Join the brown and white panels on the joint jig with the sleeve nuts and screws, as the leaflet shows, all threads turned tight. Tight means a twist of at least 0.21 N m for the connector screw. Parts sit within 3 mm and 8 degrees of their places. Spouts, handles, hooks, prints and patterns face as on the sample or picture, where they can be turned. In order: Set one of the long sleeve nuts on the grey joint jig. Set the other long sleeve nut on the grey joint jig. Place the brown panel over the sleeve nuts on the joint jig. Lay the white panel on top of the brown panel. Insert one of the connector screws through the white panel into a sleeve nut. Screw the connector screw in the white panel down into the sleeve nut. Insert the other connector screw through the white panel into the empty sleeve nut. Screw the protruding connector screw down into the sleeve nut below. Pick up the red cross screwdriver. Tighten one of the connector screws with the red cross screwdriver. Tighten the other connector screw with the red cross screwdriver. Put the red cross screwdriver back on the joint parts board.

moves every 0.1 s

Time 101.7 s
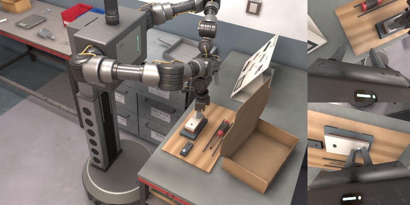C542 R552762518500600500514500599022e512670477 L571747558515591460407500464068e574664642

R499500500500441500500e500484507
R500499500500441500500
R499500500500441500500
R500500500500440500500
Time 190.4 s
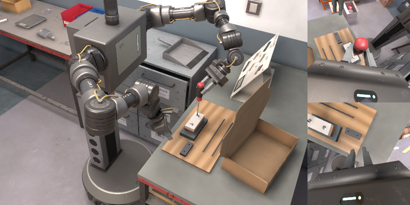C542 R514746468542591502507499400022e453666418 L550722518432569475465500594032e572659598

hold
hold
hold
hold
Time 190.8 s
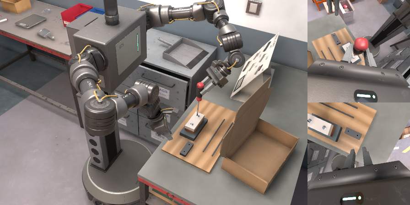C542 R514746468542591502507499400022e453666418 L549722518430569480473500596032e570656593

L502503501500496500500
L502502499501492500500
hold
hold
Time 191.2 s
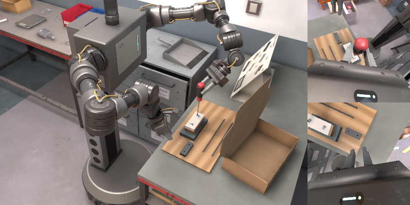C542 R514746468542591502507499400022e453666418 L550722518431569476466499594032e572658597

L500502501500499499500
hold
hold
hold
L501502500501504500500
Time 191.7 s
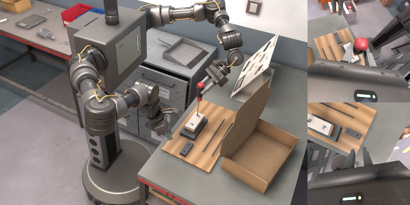C542 R514746468542591502507499400022e453666418 L550722518432569475466500594032e572658598

L501503500501511500500
L500503500501517499500
L500504500501519499500
L500503501501520499500
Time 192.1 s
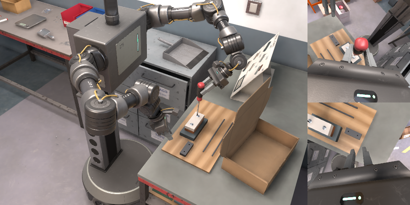C542 R514746468542591502507499400022e453666418 L550722518428568488483499599032e567654586

L500503502500520499500
L501503502500517499500
hold
hold
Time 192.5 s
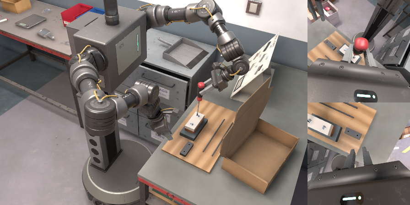C542 R514746468542591502507499400022e453666418 L550722518427568503504500600032e560650574

hold
hold
L499502501501496498500
L498502500501492497500
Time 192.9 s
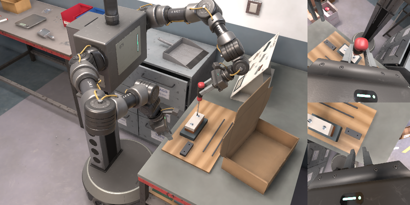C542 R514746468542591502507499400022e453666418 L550722518427568502503500600032e560650575

L499502500501492498500
L500502500501496499500
hold
hold
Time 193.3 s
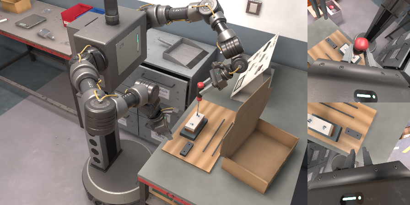C542 R514746468542591502507499400022e453666418 L549722518428569498497500600032e562651579

L500502500
L500499501
L500493502500498499500
L499488501500495499500
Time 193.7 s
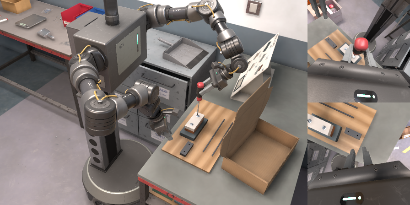C542 R514746468542591502507499400022e453666418 L549721518428570498496499600032e562650579

L499487499500490500500
L498492499500484500500e516504533
L500496499500480501500
L499498499499479500500
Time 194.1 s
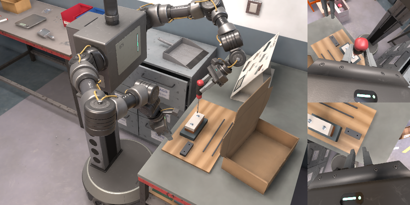C542 R514746468543590502507499400022e453666418 L549718518430570485478499598032e568650590

L500499499499479500500
L499499499499479500500
L499499497500479500500
L500499497500479500500
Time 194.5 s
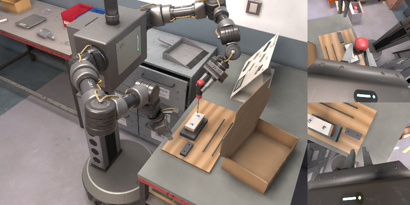C542 R514746468542591502507499400022e453666418 L549718517437570466452500588032e574658605

L500500499499479500500
L500500500499478500500
L501500500499479500500
L502499498500479501500
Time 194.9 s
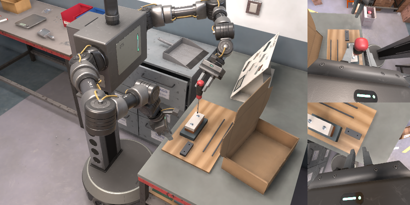C542 R514746468542591502507499400022e453666418 L549718517449570450430500571032e576663616

L502499499499479501500
L500499499499479500500
L501500501499479500500
L501499500500479500500
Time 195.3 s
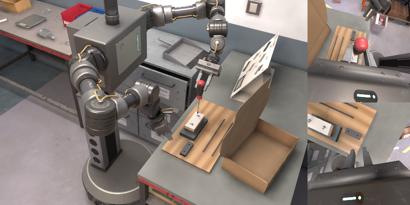C542 R514746468542591502507499400022e453666418 L549718516465569437413500549032e577666623

L502500500500479500500
L502500500500479500500
L502500500500479500500
L501499500500479500500
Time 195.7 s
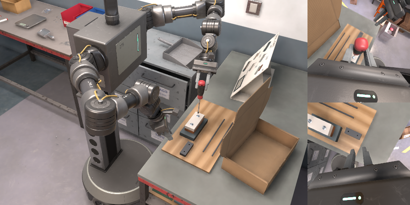C542 R514746468542591502507499400022e453666418 L550718516483569430403500523032e577666625

L500499501500479499500
L500500501500479499500
L502500502500480500500e497485486
L502500501500482500500
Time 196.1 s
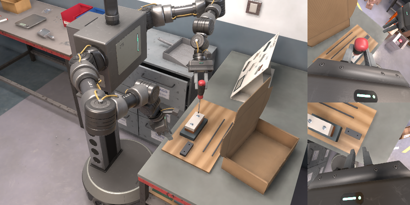C542 R514746468542591502507499400022e453666418 L551718517504569428400501496032e576663621

L502500501500485500500
L501504502500490500500
L501507501500495500500
L500508501500498500500
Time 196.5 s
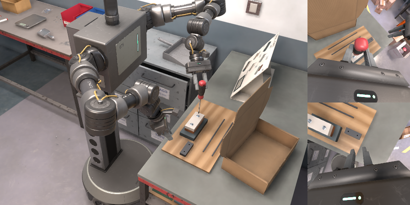C542 R514746468542591502507499400022e453666418 L551719517514569429402501481032e575659617

L500506501
hold
L500501500
hold
